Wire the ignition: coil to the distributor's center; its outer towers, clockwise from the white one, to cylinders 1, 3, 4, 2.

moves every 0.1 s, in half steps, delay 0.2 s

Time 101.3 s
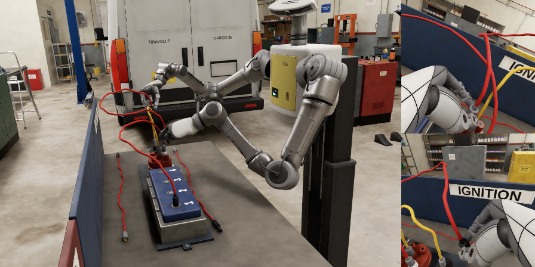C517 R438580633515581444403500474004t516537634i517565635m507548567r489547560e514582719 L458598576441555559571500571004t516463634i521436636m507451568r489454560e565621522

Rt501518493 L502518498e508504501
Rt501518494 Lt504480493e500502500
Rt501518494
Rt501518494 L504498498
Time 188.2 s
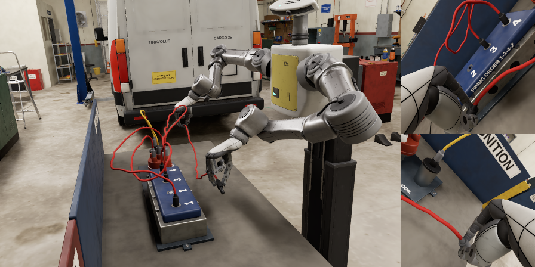C517 R471610666495598518403500475003t516537634i517564636m507549567r489547560e528532743 L507615503495597476598510518005t516465634i517437635m507451567r489453560e590552452

R504476506490500497500t502523491i504475489e509428493 L502486502510498505500t502480493e508482497
R508474507488502497500t503524491i505474489e518444497 L504484504510500505500t502480493e508476497
R510474507486502497500t502524491e524458502 L504482506510500505500t502480493e504472496
R508468507484500495500t502519493i496479491e532466506 L503480508512500505500t502480493e498446496
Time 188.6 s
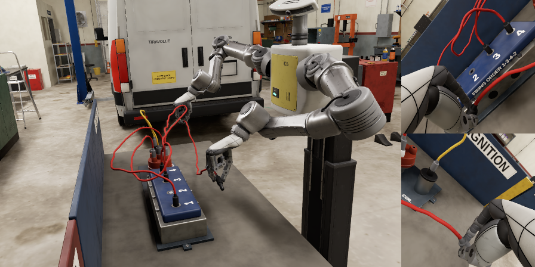C517 R471605667497599510403500474003t516537634i520564636m507549567r489547559e531519743 L507612505493598482597511520005t516465634i517437635m507451567r489453560e592549451

R503460508480500494500t503520493i503480492m500500501e541470509 L501476508516498505500t502480493e490410497
R503456508478500494500t503520493r500500501 L502472506517498507500t502478492i503519492e486382503
R503446508476500494500t503520493 L502466506521496508500t503474490i504523490e491378507
R504428506471500492500 L504454506527496510500t503470488i505526488e515400509
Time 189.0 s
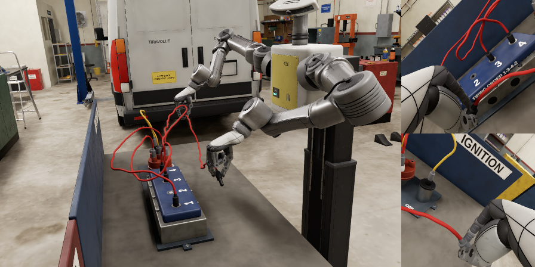C517 R472600667500600500403500475004t516536634i517564636m507549566r489547559e538511745 L507609506489599489597513520005t516465634i517437635m507451567r489453560e592537450

R500410504465500491500 L504448506533496511500t504467485i506530485e540434507
R496398500463500491500 L500442504535496513500t505463482i506533482e552464504
R490398493465500491500t504522492i504478491 L496442502535494513500t505460480i507536480
R481398485469498492500t504522492 L492444499533494513500t505464483i507533483
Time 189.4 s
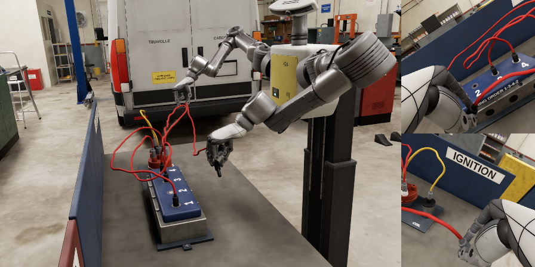C517 R472587668505598481403501475004t516536634i517564636m507549567r489547560e552508748 L507601509483598506595515525004t516465634i518437635m507451567r489453560e595517452

R470406476471496490500t503521492i503479492 L486450499531494514500t504468485i506530485
R455416464471494488500t503520493i502480492 L482456499531490514500t503475490i504523490m500500499
R437434455473492490500 L484466497527484514500t502480493i503519493
R426456446475488490500 L484478497523482514500t502482494i500517493
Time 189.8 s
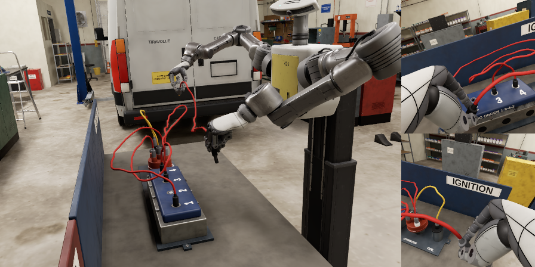C517 R468563664512589456404500473004t516536634i517564636m507549567r489547560e556507749 L504588510472591530592517534004t516464634i517437635m507451567r489453560e606514452

R418480442477484490500e390472449 L484490495519480513500t502482494m500500501
R412498439481484491500 L484500495515478513500t503481493
R411510437483484493500t504525491i504476491 L486508497511476511500t503480494
R415522437483484493500t504528488i505472488 L486512497511476511500
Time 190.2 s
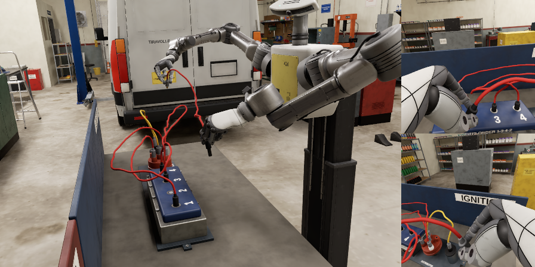C517 R453553653524578442407502465004t516536634i517564636m507549567r489547560e538503742 L500583510459581541585519549005t516465634i517437635m507451567r489453560e608516451

R416530439485484493500t505532486i506469485e387548433 L486514495511478511500
R420540442485486493500t505535483i507465482e396578438 L486518495509478509500
R426552444485486493500t506539481i507461479e403600436 L486522495509478509500
R432562447484486495500t506540479i508460477e415614433 L485526493509478509500
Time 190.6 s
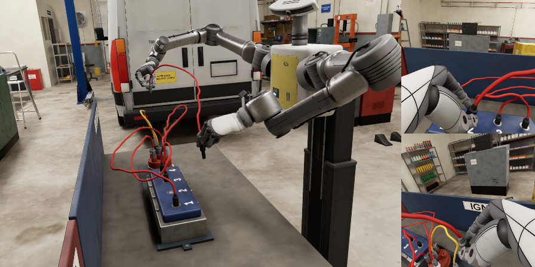C517 R435556639536569437412502453003t516537634i518564636m507549567r489547560e513505728 L496585508446574539574520564005t516465634i517437635m507451567r489453560e602521450

R442572445486486495500t506540479e423620426 L485528493509478509500
R456578443488486495500t506540479 L485530493509478509500
R477580438490484495500t506539479e446610414 L484530495509480509500e466560503
R497580434494482498500t506539479e462602421 L482530495509480509500e472568502
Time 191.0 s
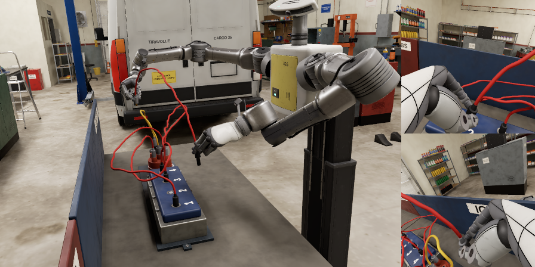C517 R420569627546560435418501443003t516538634i517564636m507549567r489547560e495527713 L492590507436568535562519576005t516465635i517437635m507451567r489453560e595529450

R517580433496482500500t506539480e473580430 L482528495509482509500t503478492i503519493e476570504
R529574434498482500500t506539480e479556438 L482526497507484509500t503478492e477566510
R539564437500482500500t506535483i508463480e482542442 L480524496506484506500t503480493i503517494e477564508
R543560435500480502500t505534483i507464481e486538443 L476524496506486506500t503481493e479568512
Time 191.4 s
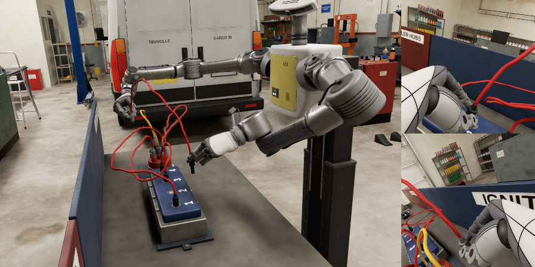C517 R418586614557555439426500432003t517538634i517565636m507549567r489547560e487547698 L487596505427562530549517585005t516465634i517437635m507451567r489453560e589541451

R547548437500480502500t504527489i505471487m500500499r500500499 L468524496506488506500t503481493e481566515
R551536440500480500500t504519493i504479492 L460522495506488504500t503479492i504520492e477566518
R550526446500482500500 L456520495504490504500t503479492e476562520
R550520454500486500500 L460518497502494504500t503476491i503524490e480556521
